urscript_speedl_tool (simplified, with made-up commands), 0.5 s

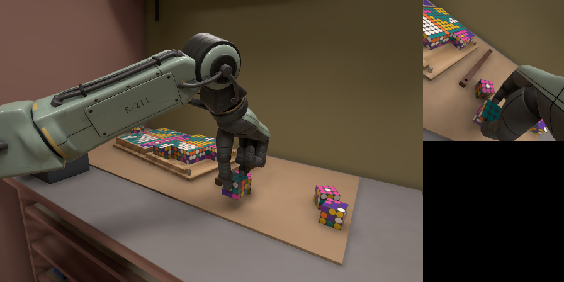R 62 224 494, 0 100 0, 63 0 77, 20, tips 20 28 149, 20 82 150, 8 53 78, -13 50 71. Base. Camera 296, 1 28 96, 100 -4 0

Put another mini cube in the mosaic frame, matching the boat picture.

speedl(in_tool([0.044, 0.011, -0.076, 0.00, 0.00, -0.39]), a=5)
rq_move(242)
set_thumb([0.000, -0.005, 0.000])
set_index([-0.001, 0.005, 0.002])
set_middle([0.000, 0.001, -0.003])
set_ring([0.000, 0.002, -0.004])
set_base([0.000, 0.000, 0.000])
